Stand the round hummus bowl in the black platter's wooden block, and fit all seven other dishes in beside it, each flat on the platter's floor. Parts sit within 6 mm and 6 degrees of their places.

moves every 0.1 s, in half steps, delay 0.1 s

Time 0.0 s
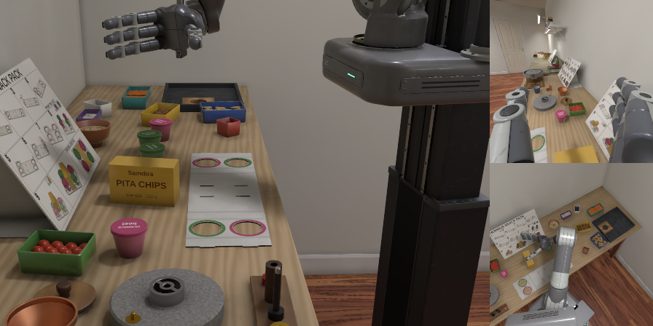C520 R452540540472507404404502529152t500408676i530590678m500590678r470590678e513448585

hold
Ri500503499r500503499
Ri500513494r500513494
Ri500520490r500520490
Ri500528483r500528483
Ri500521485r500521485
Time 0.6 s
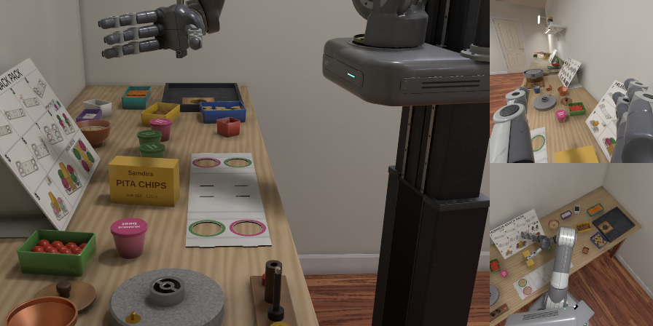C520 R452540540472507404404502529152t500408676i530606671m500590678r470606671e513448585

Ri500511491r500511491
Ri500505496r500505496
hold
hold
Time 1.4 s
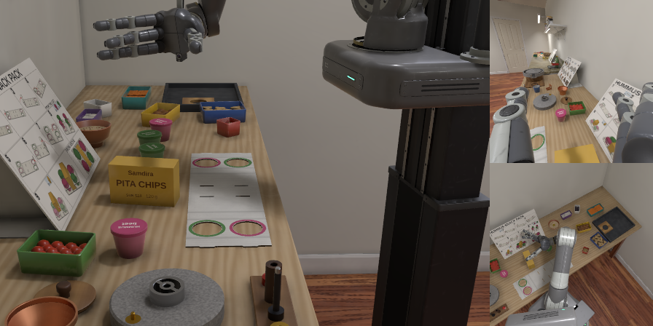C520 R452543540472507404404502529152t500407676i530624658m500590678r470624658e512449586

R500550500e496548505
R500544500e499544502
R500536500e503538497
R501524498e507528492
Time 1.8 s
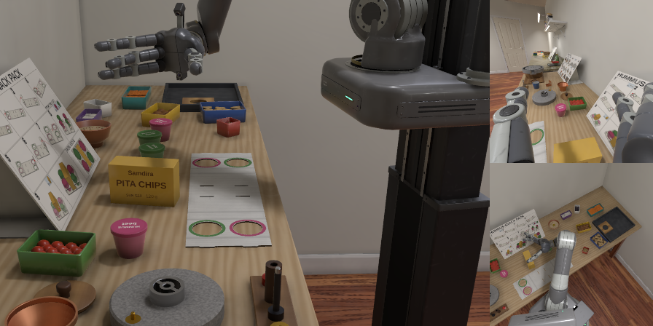C520 R452553540472507404404502529152t500407676i530625657m500590678r470625657e512460586

hold
hold
hold
hold
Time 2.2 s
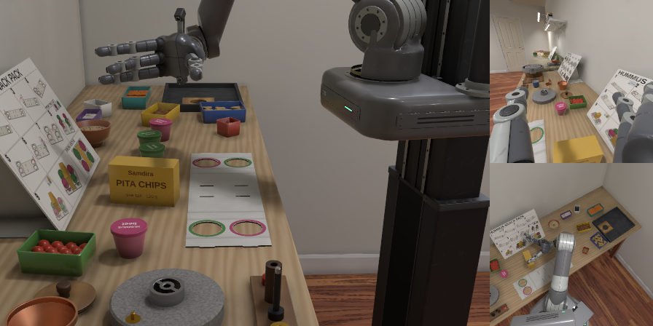C520 R452555540472507404404502529152t500407676i530625657m500590678r470625657e513463585

hold
R491506516507498501500t500506500m500494500
R483512535516496500500t500512500m500488500
R471518555526494501500t500511500m500489500
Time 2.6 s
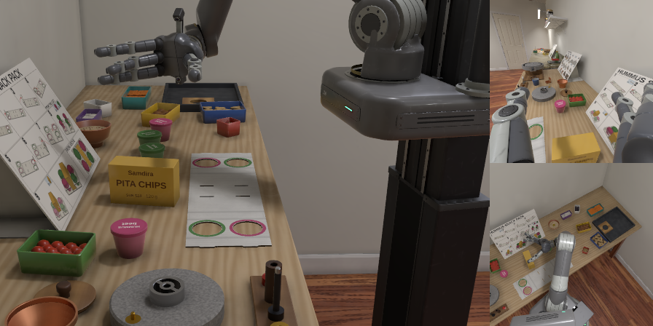C520 R451556543473511404404500528152t500411677i530625657m500586679r470624657e512463585

R465522568533494505500t500510499m500490499
R463524574534492506500t500508499m500490499
R463524574534492506500t500507500m500489500
R461524572536494507500t500506500m500488500
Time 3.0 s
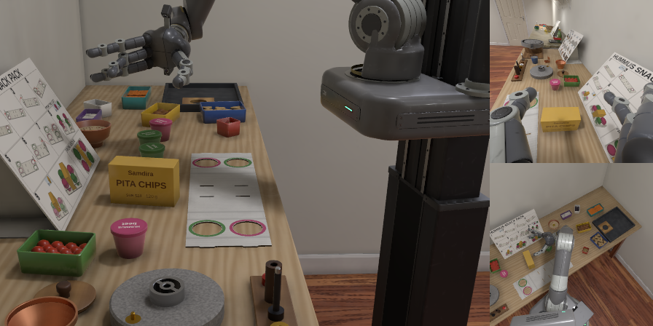C520 R443561558478532408403492521124t500424676i530625657m500571678r470624657e511464584

R463524571536494507500t500507500m500488500
R464524572536492510500t500507500m500488500
R463524574535492512500t500508499m500488500
R461526572535494512500t500508499m500488500
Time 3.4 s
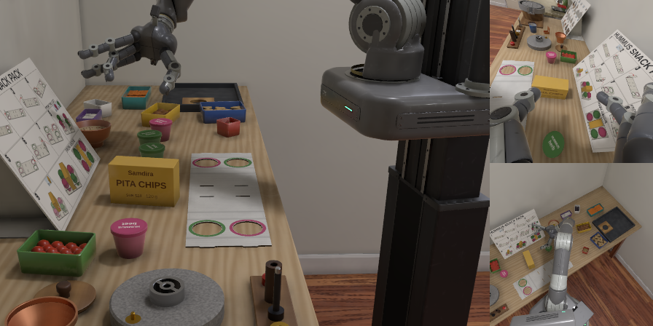C520 R435567574480554418403481511102t500431676i530625657m500557678r470624657e508466584

R464526572534494513500t500509500m500488500
R464524569534494516500t500509500m500488500
R464526572534494516500t500510500m500488500
R464526572534492516500t500510500m500488500
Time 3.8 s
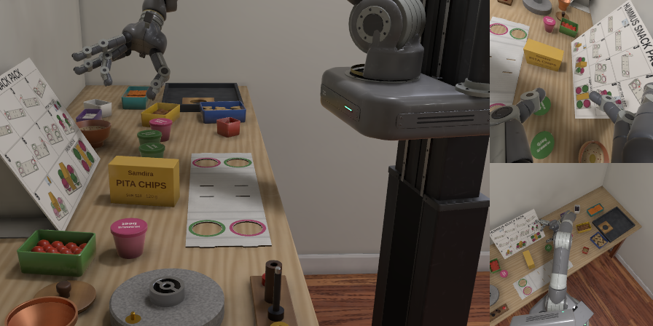C520 R427573590478570432405469500078t500441676i530625657m500542678r470624657e505469585

R466528571532492517500t500510500m500488500
R463528571531494519500t500512500m500488500e490512499
R464528572531494522500t500512500m500488500e490514502
R466530571531494522500t500512500m500489500
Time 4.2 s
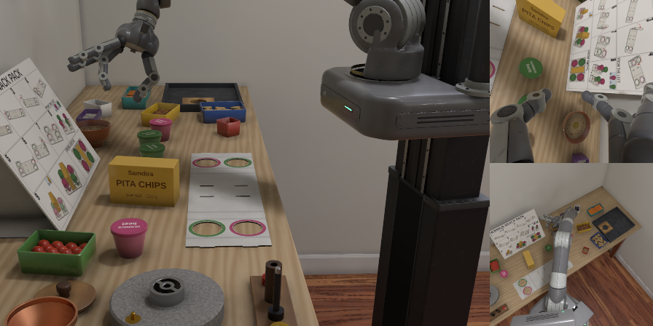C520 R419579607472581448410459486052t500453676i530625657m500528678r470624657e502473586

R467532572530494523500t500512500m500495500
R466536573529492525500t500512500m500496500
R466540571527494523500t500512500
R471542562523494522500t500512500
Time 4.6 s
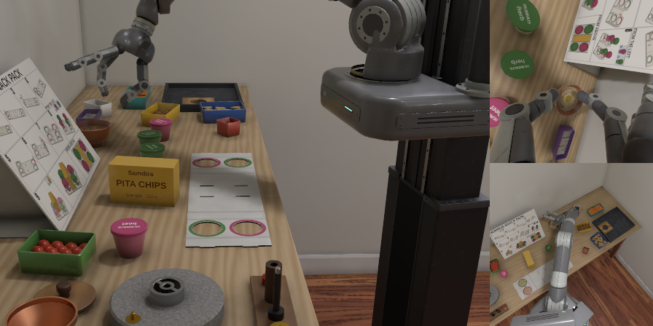C520 R411587623460584464419449470030t500466676i530625657m500520678r470625657e501479590

R477542551520496520500t500502500m500498500
R484540534514498515500t500505498i500497502m500489496r500497502
R491534519508500509500t500504500i500500499m500500499r500500499
R496518507t500505500i500501499m500502501r500501499
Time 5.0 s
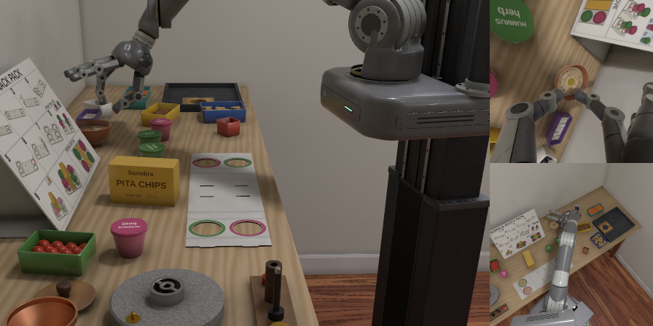C520 R406596633452583472427444461017t500474675i530623659m500514676r470623659e501486595

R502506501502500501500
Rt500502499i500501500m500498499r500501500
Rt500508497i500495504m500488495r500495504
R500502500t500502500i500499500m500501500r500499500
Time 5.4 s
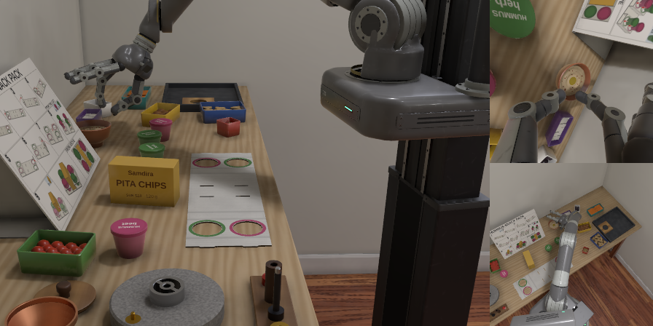C520 R406597634451583473427444461015t500478675i530625657m500516677r470625657e501487596

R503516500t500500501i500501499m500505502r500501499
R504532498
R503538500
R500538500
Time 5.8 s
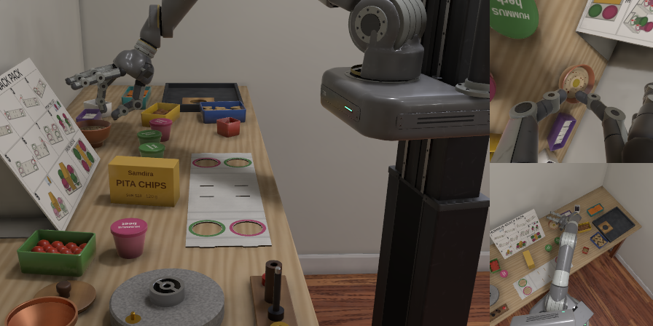C520 R406602634451583473427444461015t500479676i530625656m500518678r470625656e501489597

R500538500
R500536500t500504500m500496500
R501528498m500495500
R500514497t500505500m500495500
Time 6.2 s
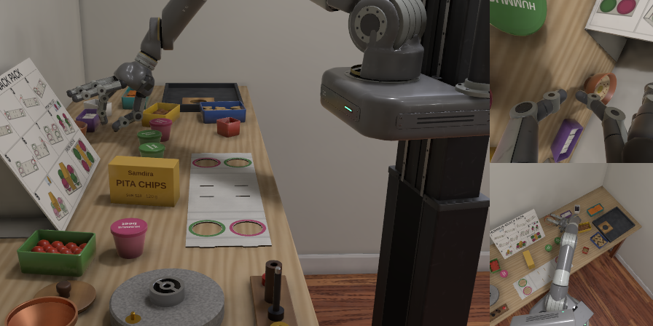C520 R406610634451583473427444461013t500481676i530625656m500517678r470625656e500494599

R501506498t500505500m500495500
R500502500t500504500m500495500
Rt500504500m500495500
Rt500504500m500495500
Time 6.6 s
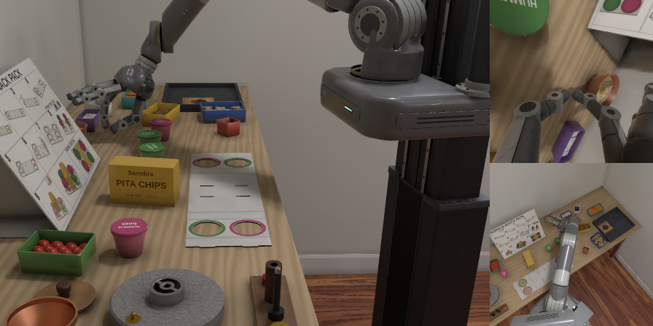C520 R406611634451583473427444461001t500486676i530625656m500510678r470625656e500495600

R500496500t500496500m500506500
R498476499500502500500t500492500m500510500
R493454496500504500500
R474438488500512500500
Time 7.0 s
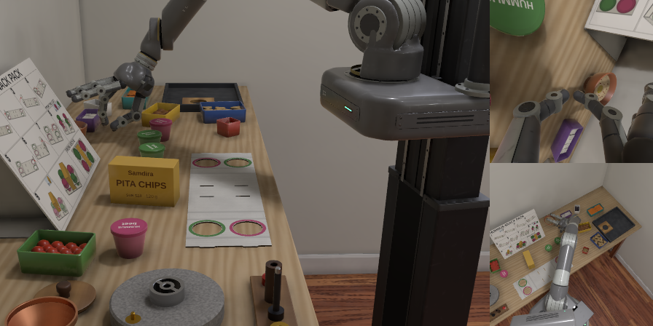C520 R406608634450583474427444462009t500483676i530625657m500515678r470625657e500494599

R452438479500522500500
R441462476501526498500e473474448
R447490476501526498500e468492454
R458508482502520501500e475502468
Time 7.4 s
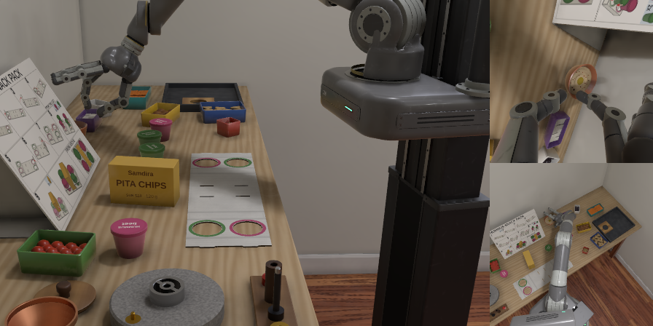C520 R395598630447583482421444474016t500479676i530625657m500519678r470625657e497486591

R474514491502514501500e484506481
R488510495
hold
R500498500
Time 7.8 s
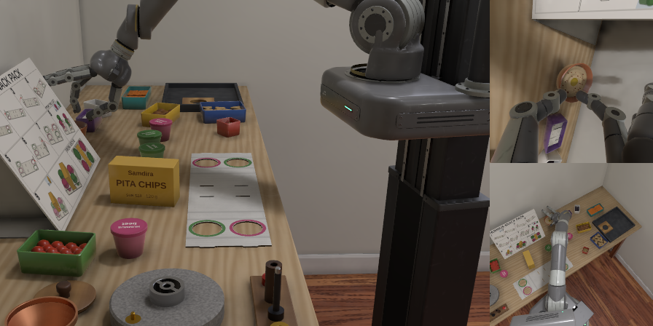C520 R390600628445583487420444481016t500479676i530625657m500519678r470625657e493488586

hold
R502504501
R503524500500502500500
R504544501
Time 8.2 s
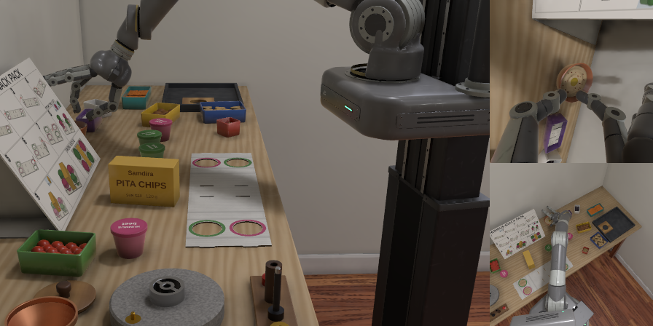C520 R390600628445583487420444481016t500479676i530625657m500519678r470625657e493488586

R504550501
R502540501t500504500m500495500
R500526497t500505500m500494500
R501514498m500494500
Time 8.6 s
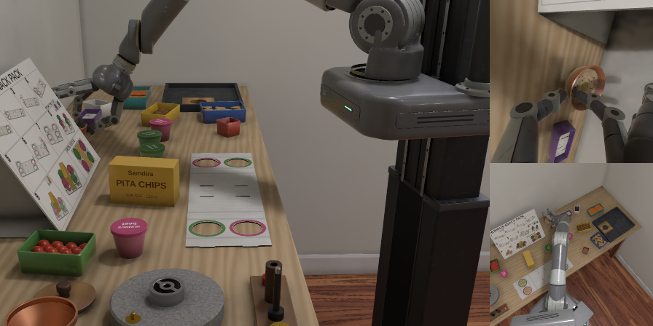C520 R391610628445583487419444481013t500481676i530625657m500517679r470625657e492493589

Rt500505500m500494500
R502502501t500505500m500494500
Rt500505500m500497499
R500500500t500501500m500497499
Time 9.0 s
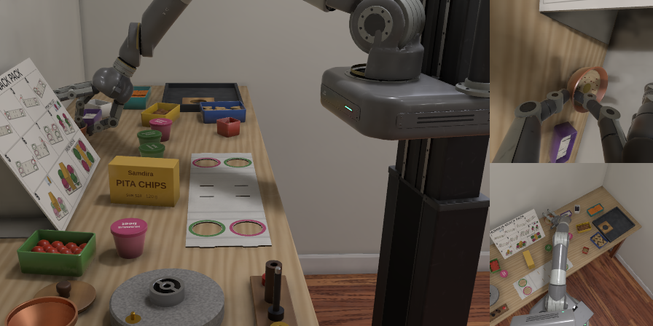C520 R391611628445583487419444481002t500486676i530625657m500511679r470625657e492494589

Rt500508496i500496503m500483492r500496503
Rt500517491i500493506m500470483r500493506
R500496500t500524487i500493506m500462476r500493506
R502488501i500492506m500463477r500492506
R503476503i500492506r500492506
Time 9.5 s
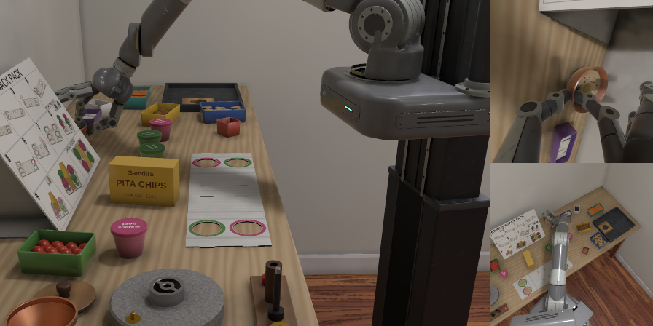C520 R391611628445583487419444481000t500488675i530619661m500509678r470619661e492494589

R509460511500502500500i500492506r500492506
R517446523502506501500i500492505r500492505
R536442544500510503500i500492505r500492505
R551448563499514502500i500492505r500492505
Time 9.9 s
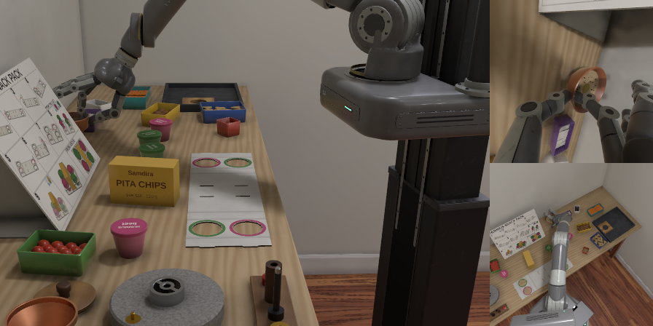C520 R393604630445583489419444483000t500488675i530610668m500509678r470610668e494488588

R562462575499516502500i500492505r500492505
R563476578499518502500i500492504r500492504
R564486579499518502500
R566492580500518503500e527492523
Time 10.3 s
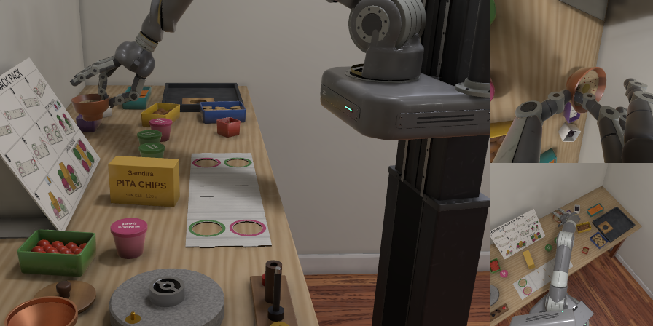C520 R405595646443582496418443493000t500488675i530600674m500509678r470600674e502481593

R567496582500518503500i500497501r500497501e526496525
R564498579500518503500e529498528
R564498579502518501500e529500530
R566498580502518501500
